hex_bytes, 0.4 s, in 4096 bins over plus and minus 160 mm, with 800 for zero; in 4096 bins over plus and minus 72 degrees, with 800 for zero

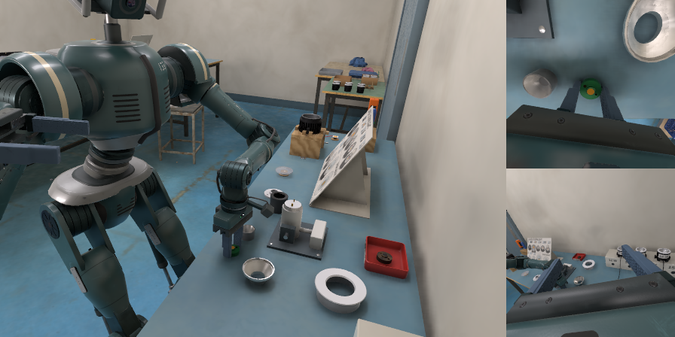R -240 166 431, 99 7 15, 15 -5 -99, 110. L -24 552 719, 0 100 1, -50 0 -86, 37. Base. Camera 566, 2 41 91, 100 -5 0

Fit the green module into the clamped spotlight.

8008008008008008000008407A25B47F48028B4B38800800800
